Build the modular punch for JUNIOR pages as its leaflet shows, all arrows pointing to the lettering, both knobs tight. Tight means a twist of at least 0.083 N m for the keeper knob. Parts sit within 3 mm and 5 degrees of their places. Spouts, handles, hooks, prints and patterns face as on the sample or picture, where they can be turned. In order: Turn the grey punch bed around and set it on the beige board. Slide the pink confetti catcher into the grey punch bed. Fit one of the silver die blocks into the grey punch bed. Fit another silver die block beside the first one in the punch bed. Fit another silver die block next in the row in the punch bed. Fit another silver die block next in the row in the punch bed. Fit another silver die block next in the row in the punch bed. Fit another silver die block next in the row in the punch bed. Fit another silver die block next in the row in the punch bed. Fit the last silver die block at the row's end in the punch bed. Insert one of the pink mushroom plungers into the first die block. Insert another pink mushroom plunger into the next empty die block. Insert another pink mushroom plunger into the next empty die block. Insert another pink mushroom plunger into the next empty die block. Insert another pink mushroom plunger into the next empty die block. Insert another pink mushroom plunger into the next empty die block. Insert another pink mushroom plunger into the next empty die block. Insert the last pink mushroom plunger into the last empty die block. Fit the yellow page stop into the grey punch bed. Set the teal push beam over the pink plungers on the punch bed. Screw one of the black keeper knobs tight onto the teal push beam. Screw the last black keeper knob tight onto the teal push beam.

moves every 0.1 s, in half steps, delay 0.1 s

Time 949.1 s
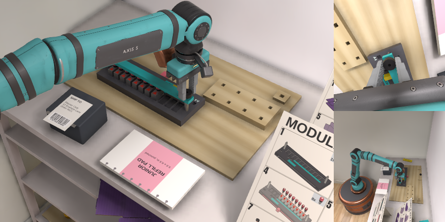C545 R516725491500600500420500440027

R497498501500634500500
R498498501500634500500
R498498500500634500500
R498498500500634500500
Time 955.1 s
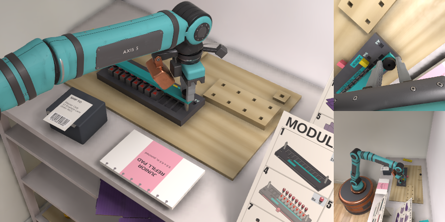C545 R516725491500600500534500406029

R498496499500500500497
hold
R498496499500508500500
R498496499500546500500
R498496499500590500500
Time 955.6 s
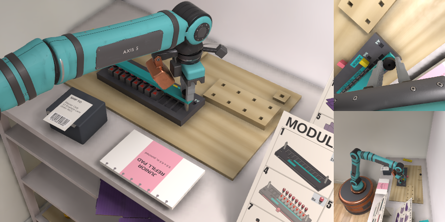C545 R516725491499600500533500406027

R498496499500622500500
R498496500500632500500
R498496500500634500500
R498496501500634500500
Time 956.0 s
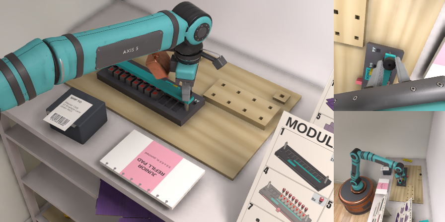C545 R516725491500600500470500405027

R497496499500634500500
R497496500500634500500
R498496499500634500500
R498496499500634500500
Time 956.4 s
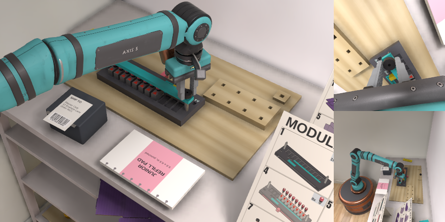C545 R516725491500600500409500458027

R498496500500634500500
R498496500500634500500
R498496500500634500500
R498496501500634500500
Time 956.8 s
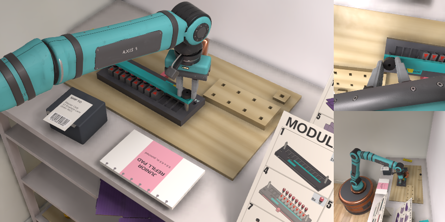C545 R516725491500600500404500529027

R498496501500634500500
R500496500500634500500
R498496499500634500500
R498496499500634500500
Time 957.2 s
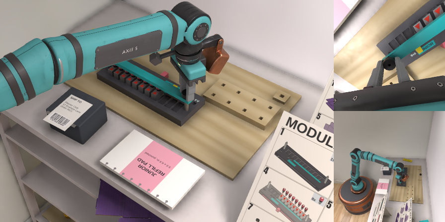C545 R516725491500600500467500594027

R498496500500634500500
R498496500500634500500
R500496500500634500500
R499496498500634500500
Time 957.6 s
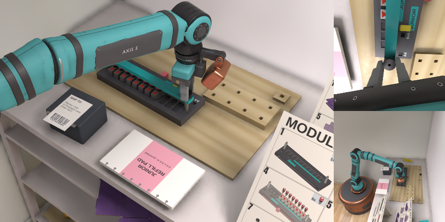C545 R516726491500600500548500588027

R499496498500634500500
R498496499500634500500
R498496499500634500500
R498496500500626500500
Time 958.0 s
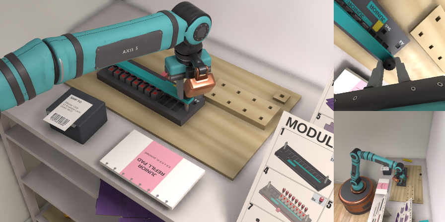C545 R516726491500600500597500524027

R498496500500588500500
R498496498500544500500
hold
hold
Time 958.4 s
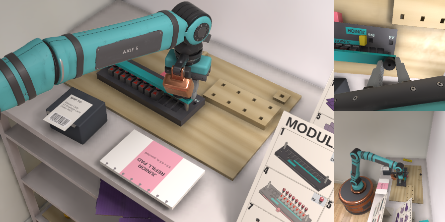C545 R516726491500600500594500465027

hold
R497496499500494500509
R497496499500482500500
R497496499500450500500
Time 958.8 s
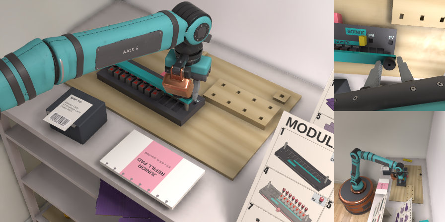C545 R516725491500600500594500466036

R498498501500414500500
R498498500500386500500
R498498500500372500500
R498498500500368500500
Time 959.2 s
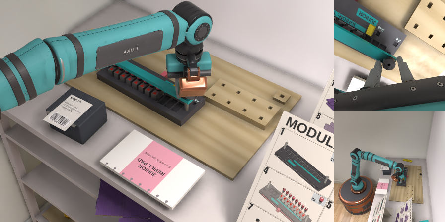C545 R516725491499600500598501519036

R498498499501366498500
R498496499501366498500
R496496499501366498500
R497496500500366500500
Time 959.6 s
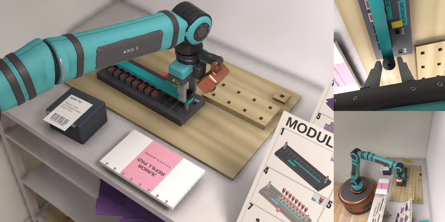C545 R516726491500600500552500585036

R497498499500366500500
R498498499500366500500
R498496498500366500500
R496496499500366500500
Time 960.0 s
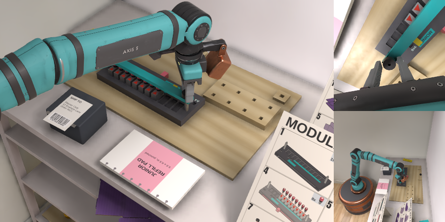C545 R516726491500600500482500598036

R497496501500366500500
R497498501502366501500
R499498499501366501500
R499498498500366500500
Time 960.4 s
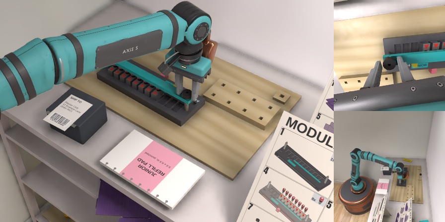C545 R516726491500600500410500543036

R497496499500374500500
R496496501500412500500
hold
hold
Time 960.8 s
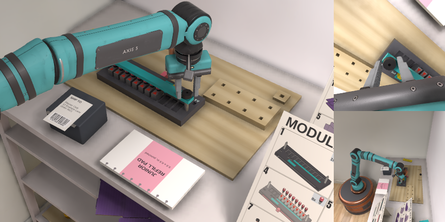C545 R516725491500600500403500477036

R498498500500500500497
hold
R498496500500500500497
hold
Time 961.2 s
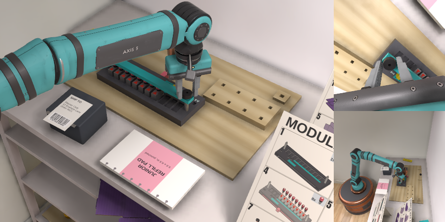C545 R516726491500600500403500475030

R498496500500500500497
hold
R498498499501500498497
hold
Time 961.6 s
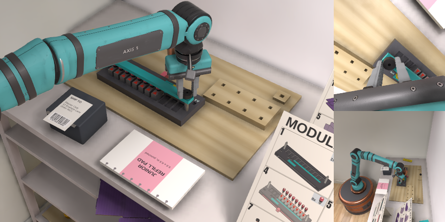C545 R516725491500600500403500475027

R498498500500508500500
R498498499500546500500
R498498500500590500500
R498498500500622498500
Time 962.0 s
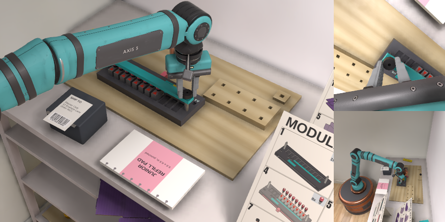C545 R516725491500600500400500490027

R498498500500632498500
R498498500500634498500
R497498499500634500500
R499498498500634500500
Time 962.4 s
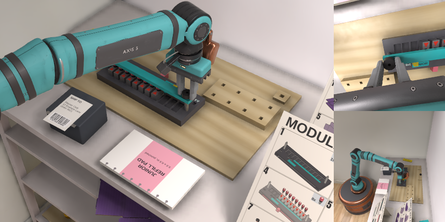C545 R516725491500600500418500557027

R499498499499634499500
R498498499498634499500
R498498499499634497500
R498498500500634498500
